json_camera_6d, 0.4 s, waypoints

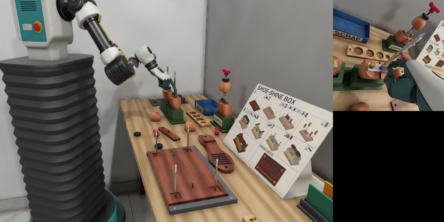R -18 -99 1428, -5 94 35, 96 14 -23, 0, tips 33 78 95, 28 114 120, 5 41 63, -10 38 59, -22 37 54. Base. Camera 536, -1 -94 -33
{"arm": {"position": [-0.018, -0.099, 1.428], "rotation": [0.265, -0.326, 0.908, 0.963, 0.137, -0.232], "gripper": 0.000, "thumb": [0.033, 0.078, 0.095], "index": [0.028, 0.114, 0.120], "middle": [0.005, 0.041, 0.063], "ring": [-0.010, 0.038, 0.059], "little": [-0.022, 0.037, 0.054]}, "base": [0.000, 0.000, 0.000]}

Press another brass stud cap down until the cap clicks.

{"arm": {"position": [-0.016, -0.083, 1.432], "rotation": [0.267, -0.313, 0.911, 0.960, 0.169, -0.223], "gripper": 0.000, "thumb": [0.033, 0.078, 0.095], "index": [0.029, 0.108, 0.122], "middle": [0.005, 0.040, 0.064], "ring": [-0.010, 0.037, 0.059], "little": [-0.022, 0.038, 0.055]}, "base": [0.000, 0.000, 0.000]}
